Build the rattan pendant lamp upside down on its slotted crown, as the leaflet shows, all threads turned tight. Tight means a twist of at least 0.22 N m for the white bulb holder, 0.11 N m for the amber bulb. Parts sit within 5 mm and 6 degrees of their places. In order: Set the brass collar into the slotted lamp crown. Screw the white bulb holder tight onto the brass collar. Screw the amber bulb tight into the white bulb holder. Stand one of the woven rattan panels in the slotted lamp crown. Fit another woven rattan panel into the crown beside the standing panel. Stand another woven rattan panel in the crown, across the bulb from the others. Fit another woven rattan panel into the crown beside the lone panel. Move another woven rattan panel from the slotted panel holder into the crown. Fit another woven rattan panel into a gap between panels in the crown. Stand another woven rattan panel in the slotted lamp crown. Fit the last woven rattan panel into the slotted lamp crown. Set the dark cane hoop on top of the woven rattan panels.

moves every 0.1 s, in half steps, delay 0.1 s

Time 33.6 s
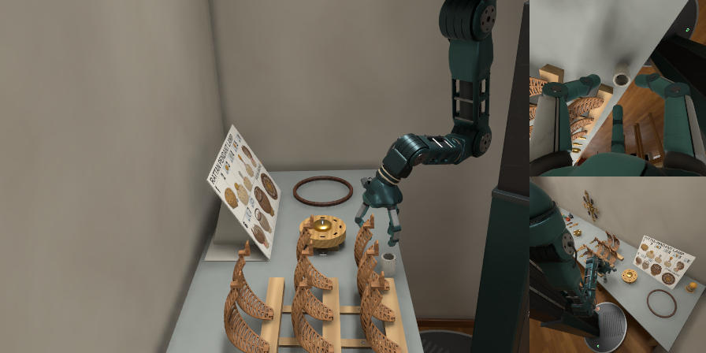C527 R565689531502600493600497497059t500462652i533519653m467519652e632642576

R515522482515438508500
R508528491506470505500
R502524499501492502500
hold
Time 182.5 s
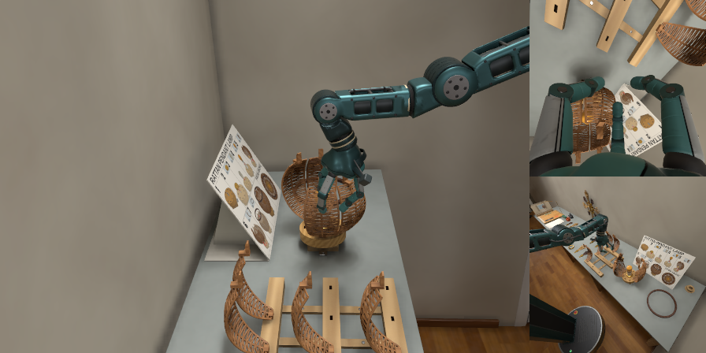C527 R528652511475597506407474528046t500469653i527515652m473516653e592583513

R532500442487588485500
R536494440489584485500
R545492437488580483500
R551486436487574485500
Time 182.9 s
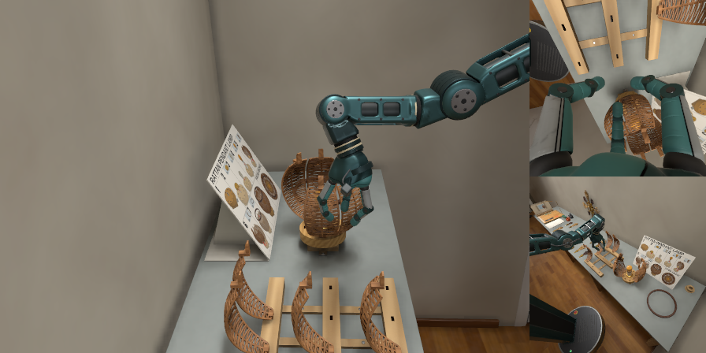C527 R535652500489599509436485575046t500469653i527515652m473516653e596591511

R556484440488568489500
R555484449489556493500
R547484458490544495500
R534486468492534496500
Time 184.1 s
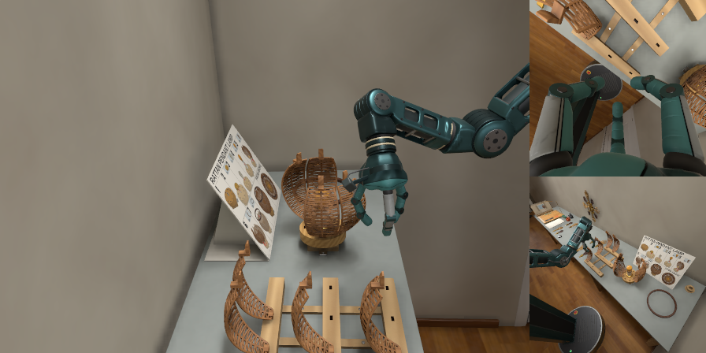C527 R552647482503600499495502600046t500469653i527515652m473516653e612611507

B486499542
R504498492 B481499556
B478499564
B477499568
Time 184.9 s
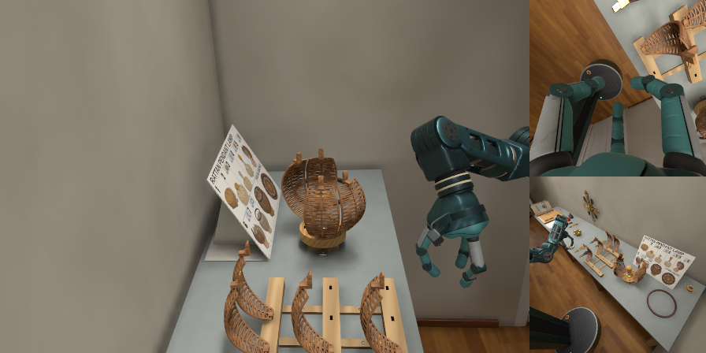C527 R578647431503600500464501593046t500469653i527515652m473516653e628611473

B493500520
R495502504 B500500505
B511500498
B522500498
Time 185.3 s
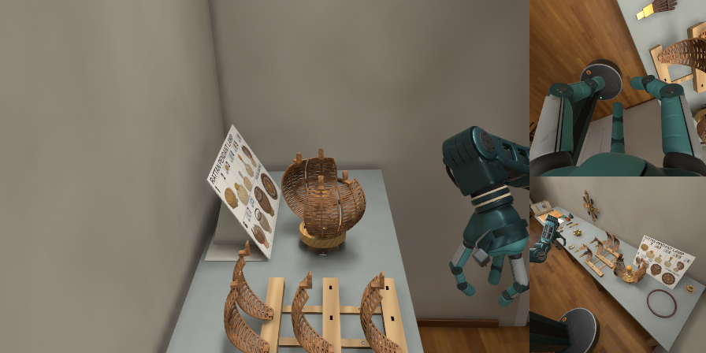C527 R584647424503600500459501591046t500469653i527515652m473516653e630611470

B534500499
B543500500
R492502502 B552500500
B559500500
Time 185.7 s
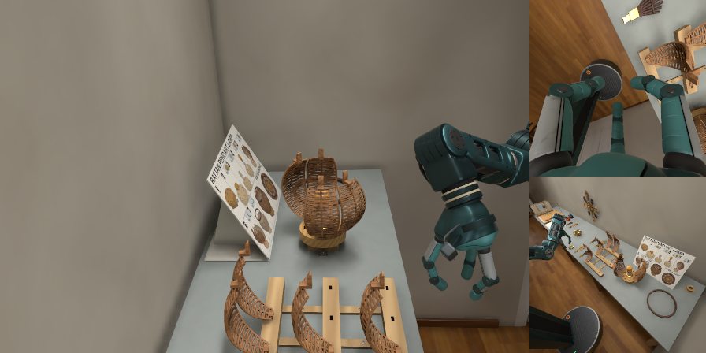C527 R572647429503600500459501591046t500469653i527515652m473516653e617611475

B564500500
B567500500
B567500500
B566500500
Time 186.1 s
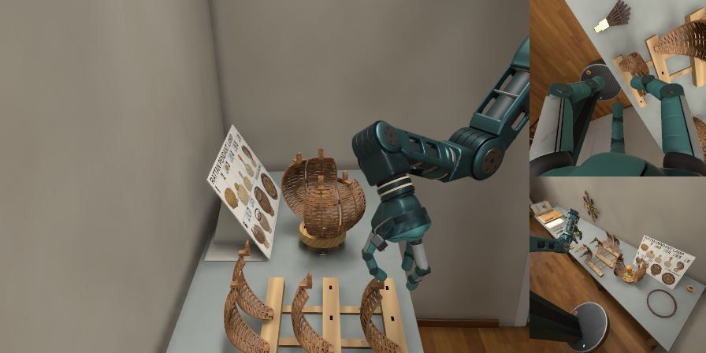C527 R543647440503600500459501591046t500469653i527515652m473516653e586611487

B562500500
B557500500
B550500500
B541500500
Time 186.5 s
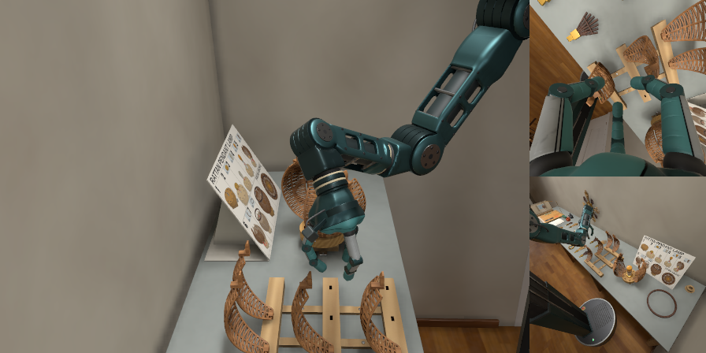C527 R518647449503600500459502591046t500469653i527515652m473516653e563611496

B530500500
B519500500
B508500500
hold
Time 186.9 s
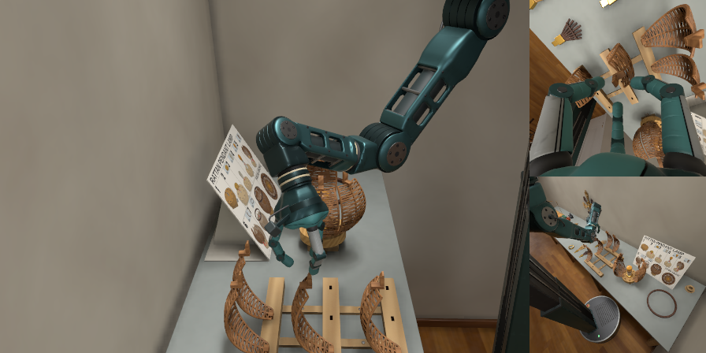C527 R507647454503600500459502591046t500469653i527515652m473516653e554611499

hold
hold
hold
hold
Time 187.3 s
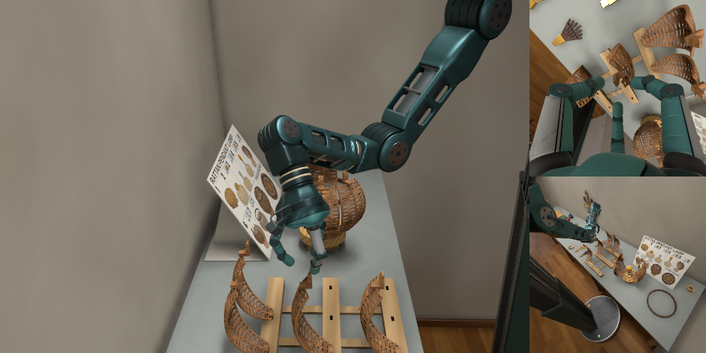C527 R509647453503600500459501591046t500469653i527515652m473516653e554611499

hold
hold
hold
R502492499
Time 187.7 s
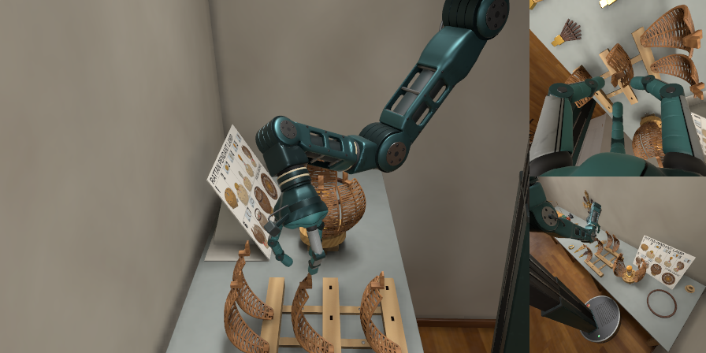C527 R508647453503600500459502591046t500469653i527515652m473516653e554611499

R500488500
R500498500
R500514500
R502524499
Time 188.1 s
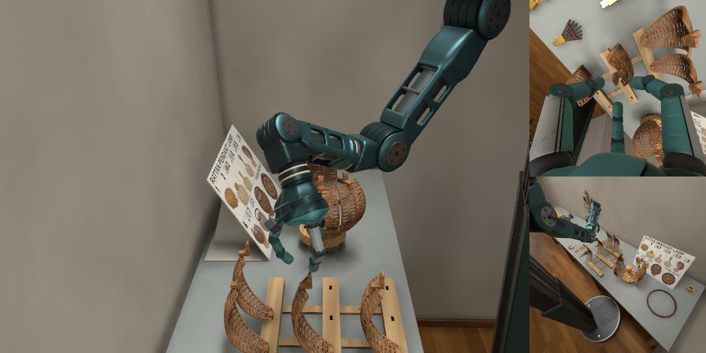C527 R508646453503600500459502591046t500469653i527515652m473516653e554611499

R502526499
R502518499
hold
hold
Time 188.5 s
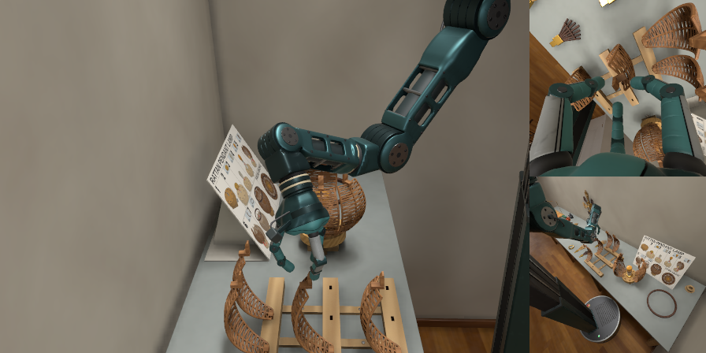C527 R508651453503600500459501591046t500469653i527515652m473516653e555612499

hold
R498506501
R496514501
R497524503
R499532503t500503500i498499500m503498500
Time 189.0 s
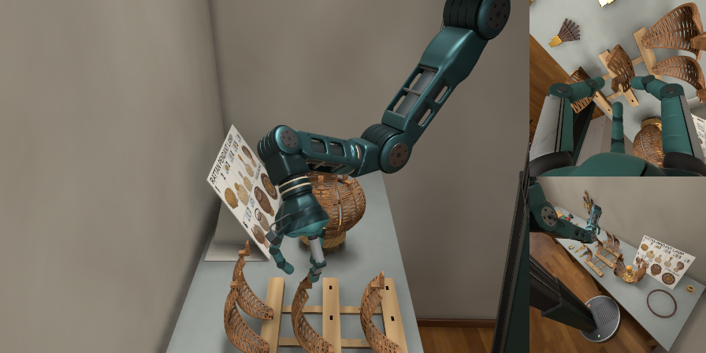C527 R508653453503600500459502591046t500469653i527515652m473516653e555612499

R500536500t500503499i496498499m505497498
R500534500t500510497i488493496m513493495
R500528500t500501500i499499500m502499500
R500520500t500506498i493496497m507496497
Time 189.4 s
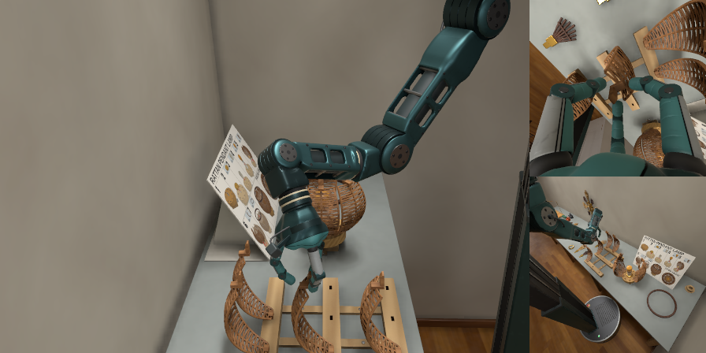C527 R508659453503600500459501591036t500473651i523513651m478513651e556613500

Rt500497501i504502502m495503502
Rt500498501m496502502
hold
Rt500503501i498499501m502499501
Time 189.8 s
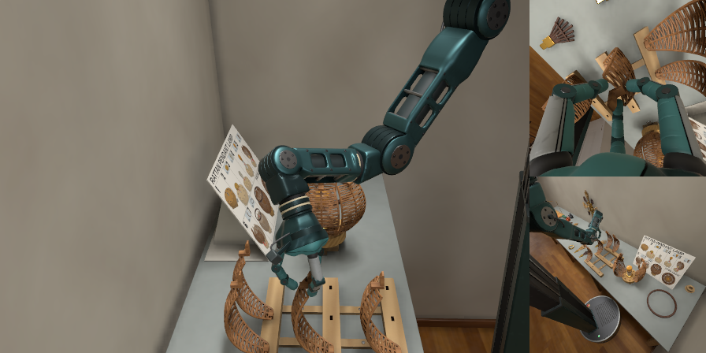C527 R508662453503600500459501591034t500474651i521512651m479512651e557613500

Rm504498500
Rt500505500i496498500m505497500
Rt500505500i496498500m504498500
Rt500505500i496498500m504497500
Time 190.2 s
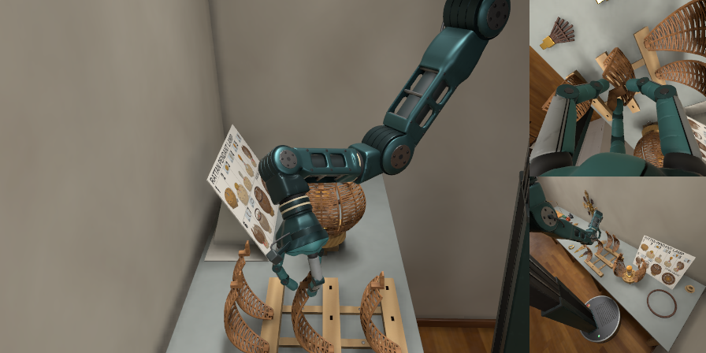C527 R508662453503600500459501591028t500478652i519511652m481511653e557613500

Rt500505500i496498500m505497500
Rt500505500i496497500m505497500
Rt500505500i500500499m505497500
R500502500t500505500i500500499m505497499
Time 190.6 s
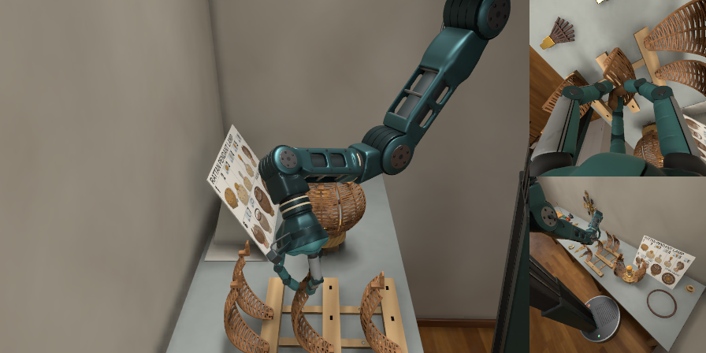C527 R508662453503600500459501591020t500483653i517510653m485509653e557613500

Rt500501499i496498498m503498498
Rt500508495i485492493m512493493
Rt500516491i476486487m521488486
Rt500521488i472484482m527485481
Rt500518490i475486484m524486484
Rt500519489i473485482m526485482
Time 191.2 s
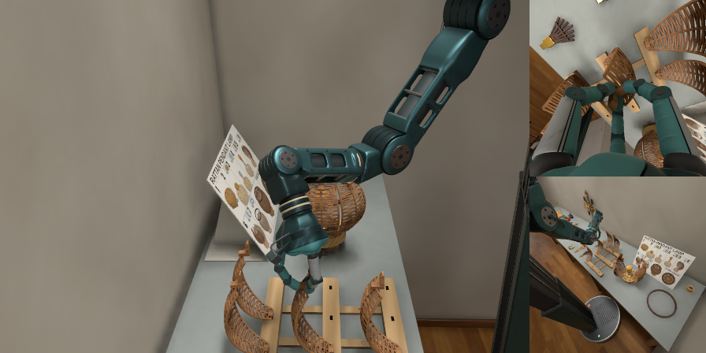C527 R508662453503600500459501591015t500486651i516509652m487508652e557613500

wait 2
R500482500
R500464500
R498448501
R501444504500502500500t500513493i480489488m520489488
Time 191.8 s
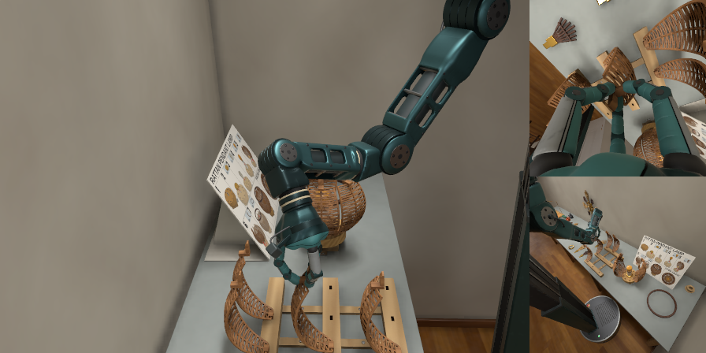C527 R508656453503600500459502591014t500486651i515509652m487507652e556613500

R511442515498508501500t500515492i478488487m521488487
R523448533498514501500t500513493i481489489m519490489
R542462558497528499500t500514493i479488488m520489488
R558476582497540497500t500516491i477487486m523488485
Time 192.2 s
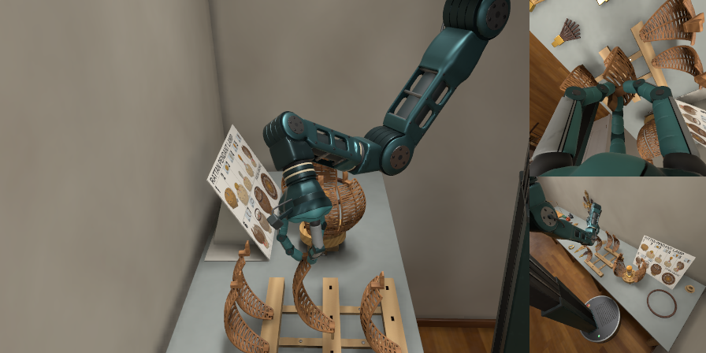C527 R511645458502600498466502594015t500486651i515509652m487508652e557614501

R570492600496550495500t500518490i475486484m525486483
R574504609496558493500t500519489i473485482m526486482
R575512610497566490500m526486482
R574516609498570488500m526486482
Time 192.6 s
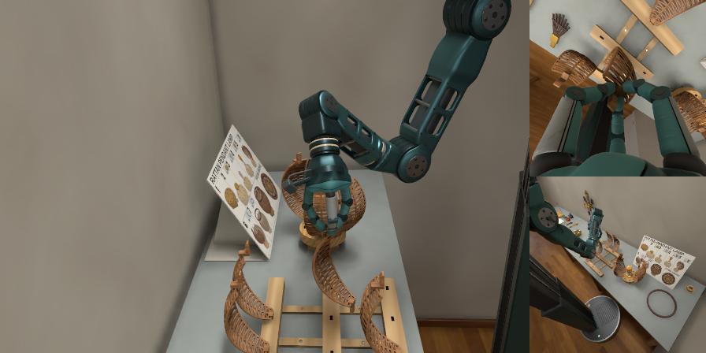C527 R527644482505600493511507599014t500487651i515509652m487507652e576629518

R573518609497572484500
R571520612496576482500
R569522612498582480500
R567522613499586477500
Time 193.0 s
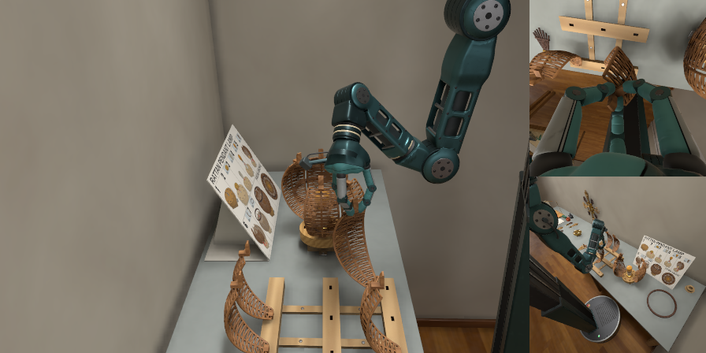C527 R542648505511598485562505578014t500487651i515509652m487507652e597635527

R566520615499588477500
R564520616498590475500
R561518619500590475500
R555514621503588478500
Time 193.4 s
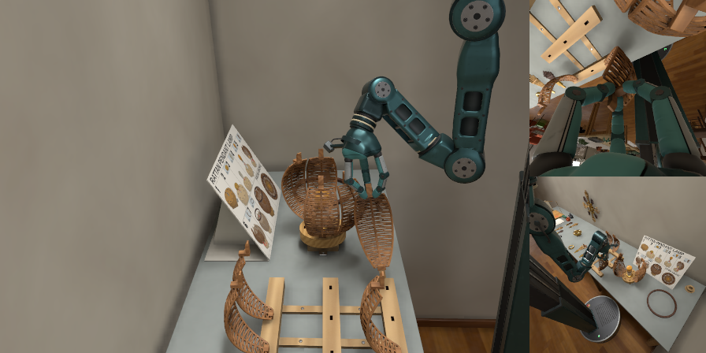C527 R554651526514596475595494532014t500487651i515509652m487507652e609635526

R546508620507580483500
R540502618509568489500
R527492624514554498500
R514484630520540502500
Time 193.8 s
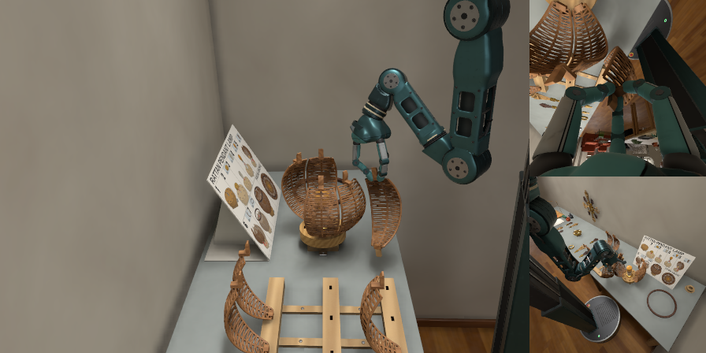C527 R563652554507596473595486473014t500487651i515509652m487507652e608635526

R499476628524524503500
R487472624525510505500
R476472608523502507500
R467476588521496506500
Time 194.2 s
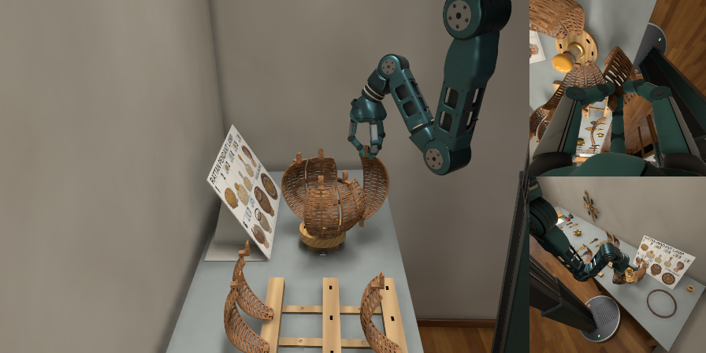C527 R561647577501599486592494461014t500487651i515509652m487507652e602635536

R461486556518496503500
R457494529513496502500t500513493i480489489m520490488
R459506503i481490489m519490488
R464512484i481490489m519490488
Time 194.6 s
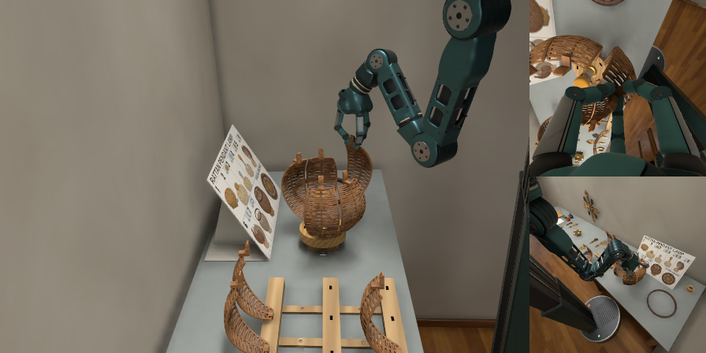C527 R552645588498600497593500464015t500486651i515509652m487508652e596633544

R470516478503500501500i480489489m520490489
R475516481i480489489m520490489
R486510488i480489489m520490489
Ri480489488m520490488
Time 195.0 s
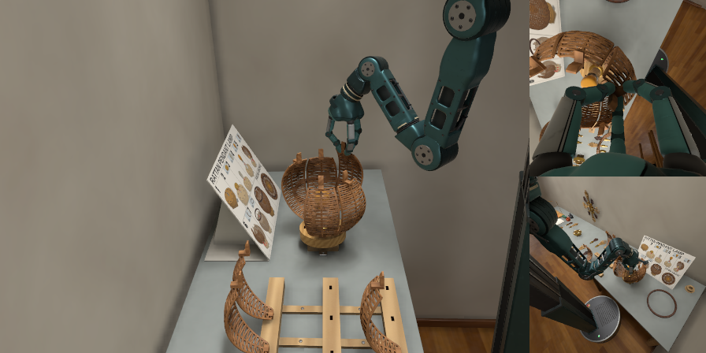C527 R547648584498600498593501464015t500486651i515509652m487508652e596634540

Ri480489488m520490488
Ri480489488m520490488
Ri480489489m520490488
R502500499497500499500i480489489m520490488
R502498499497502497500i480489489m520490488
R502498499i480489489m520490488
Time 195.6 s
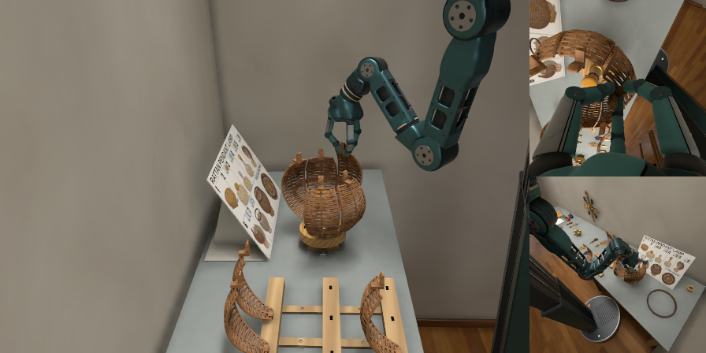C527 R547648584499600497593500463015t500486651i515509652m487508652e596634541

Ri480489488m520490488
Ri480489488m520490488
Ri480489489m520491488
Ri480490489m520491488
R499504498m520491488
R499506498m520491488
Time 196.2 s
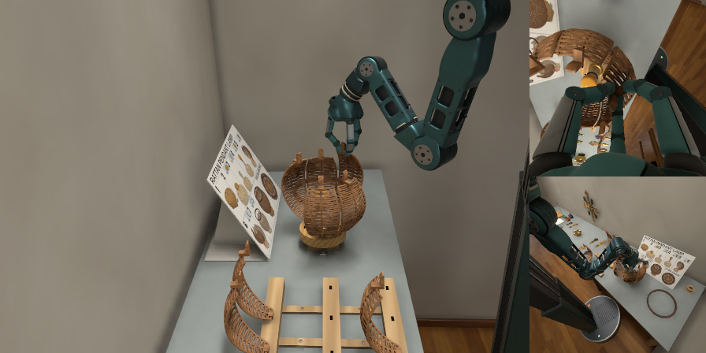C527 R547648584499600496593499463015t500486651i515509652m487508652e596634541

R499506498m520491488
R499506498t500513494m520491488
Rm520491488
R500502500i480490488m520491488
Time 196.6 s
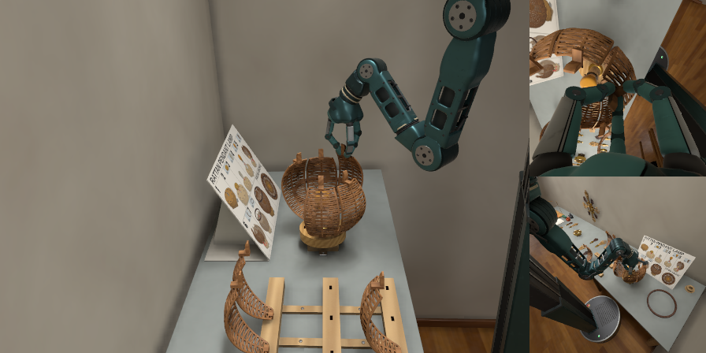C527 R547649583499600496593499463015t500486652i515509652m487508652e596634540

Rt500513493i480490488m520491488
R500502500i480490488m520491488
Ri480490488m520491488
R500504500i480490488m520491488
R500506500t500515492i477488486m522489486
R500508500t500517490i475487484m525488484
Rt500519489i473485482m527487482
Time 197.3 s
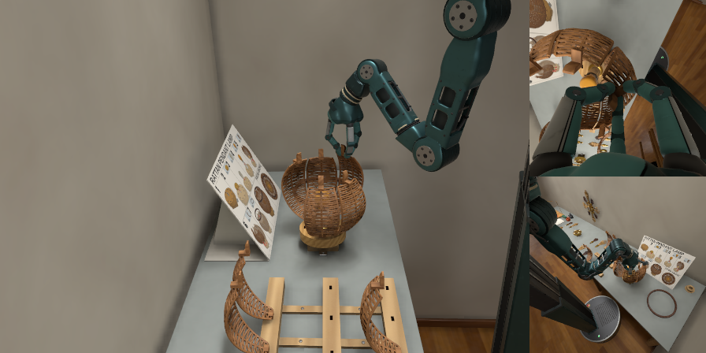C527 R547650584499600497593500463015t500486652i515509652m487507652e596634540

R499508498i473485482m527487482
Ri473485482m527487482
Ri473485482m527487482
Ri473486482m527487482
R497502499i473486482m527487482
R497496499i473486482m527487482
R498492501i473486482m527487482
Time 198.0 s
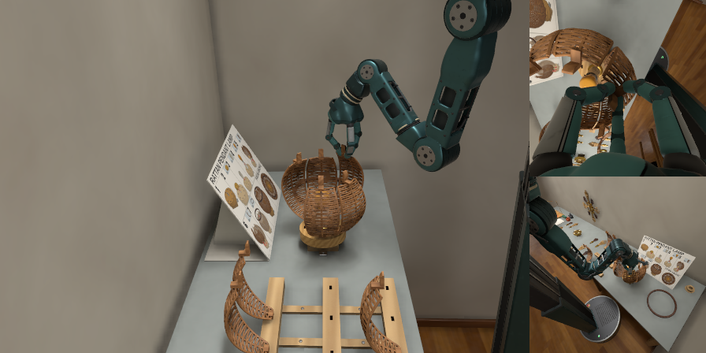C527 R547650583499600496593499463014t500487651i515509652m487507652e596634540

R500488500t500513493i479489488m521491488
R502490499i480490489m520491489
Ri480490488m520491488
Ri480490489m520491488
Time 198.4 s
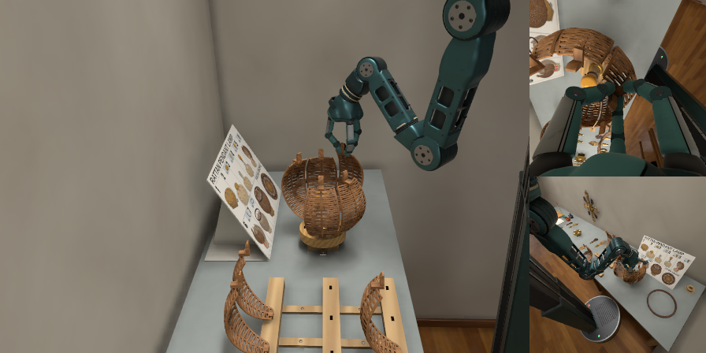C527 R547648583499600496593499463015t500486652i515509652m487508652e596634541

Ri480490489m520491488
R498500501i480490489m520491488
R496504501i480490489m520491488
R494506500i480490489m520491488
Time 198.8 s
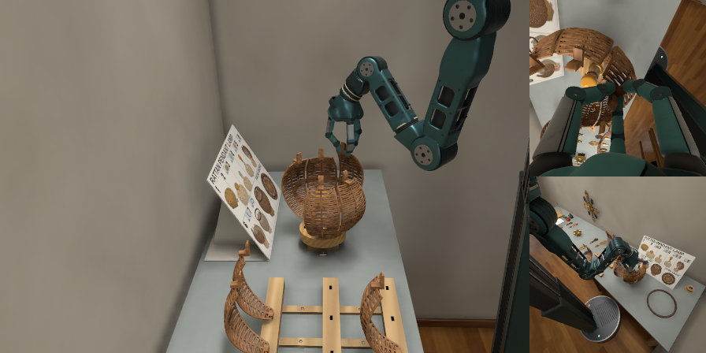C527 R547648583499600496593499463015t500486652i515509652m487508652e596634541

R496506499i480490489m520491488
R500506500i480490489m520491488
Ri480490489m521491488
R500502500i480490489m521491488
